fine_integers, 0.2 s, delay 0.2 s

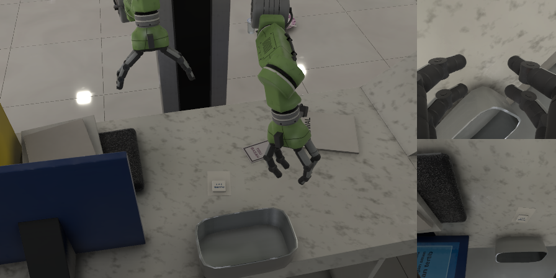R 379 -170 953, 34 1 -94, 0 100 0, 126, tips 18 -93 133, 18 93 134, -18 93 134, -18 -93 134. L 676 118 875, 27 16 -95, 69 66 31, 43, tips 18 30 147, 18 -29 146, -18 -30 146, -18 30 146. Camera 1248 -201 1663, -67 13 -73, 19 98 0
37890,-17041,95316,-15,27897,75,12610,1842,-9327,13341,1842,9262,13419,-1842,9262,13419,-1842,-9261,13419,67565,11778,87527,11695,26887,3858,4333,1839,2985,14653,1842,-2948,14626,-1842,-2963,14639,-1842,2995,14638

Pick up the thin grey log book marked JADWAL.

37883,-17034,95317,-17,27899,69,12610,1842,-9318,13346,1842,9291,13455,-1842,9291,13455,-1842,-9290,13456,70017,7708,87367,15393,24370,4123,4365,1839,3009,14658,1842,-2983,14632,-1842,-2997,14645,-1842,3029,14644
